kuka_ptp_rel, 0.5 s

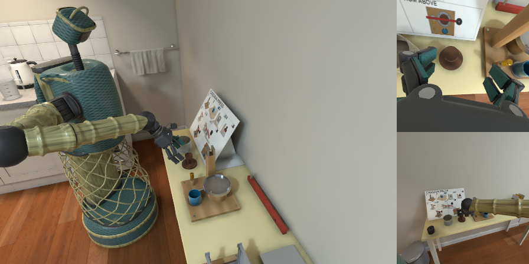R joints 113 45 65 130 63 55 68, 664 -49 104, 51 28 -81, 48 -88 0, 106. Torso joints 539. Camera 1162 -769 767, -41 74 -53, 89 45 -4

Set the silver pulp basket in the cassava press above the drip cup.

PTP_REL {A1 0.51, A2 -11.48, A3 3.88, A4 2.83, A5 1.76, A6 5.42, A7 10.76}
GRIP(112.0)
